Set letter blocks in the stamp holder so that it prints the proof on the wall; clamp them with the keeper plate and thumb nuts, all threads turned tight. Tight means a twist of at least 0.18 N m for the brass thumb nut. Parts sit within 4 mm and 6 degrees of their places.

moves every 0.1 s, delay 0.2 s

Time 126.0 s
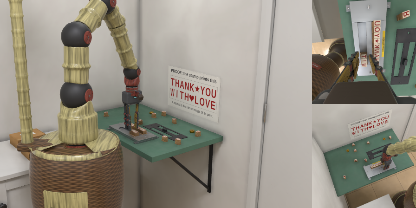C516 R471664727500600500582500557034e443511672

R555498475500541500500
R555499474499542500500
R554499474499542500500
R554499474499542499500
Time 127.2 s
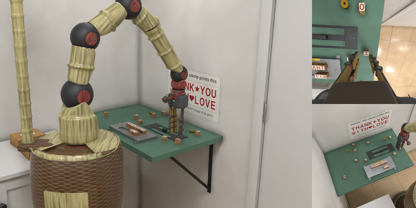C516 R527663701499600500565501424034e470516661

R499504499
R499502499500500500500
hold
hold
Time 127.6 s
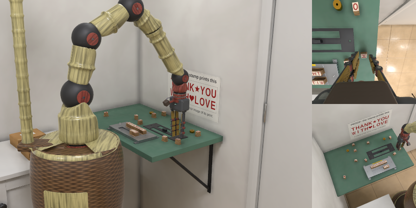C516 R528666701500600500562500422034e472518662

hold
hold
hold
R498498499
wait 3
R499505500
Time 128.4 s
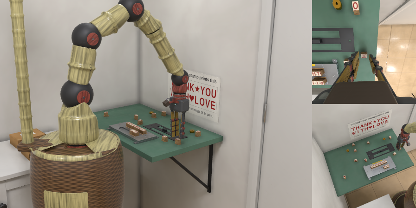C516 R528666700500600500562500422034e472518662

R499511500
R499512499
R500508499
R499503499
hold
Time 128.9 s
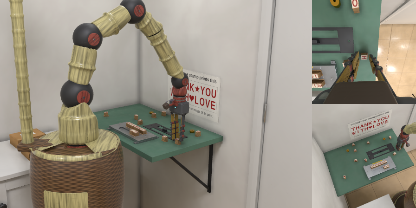C516 R528670701499600500562500422034e474520664

hold
hold
R500498499500500500476
hold
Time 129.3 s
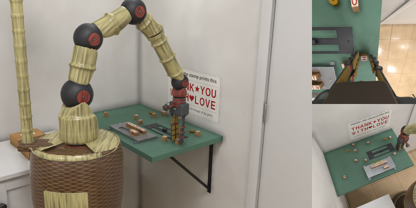C516 R528672701500600500562500422034e474521664

hold
hold
hold
hold
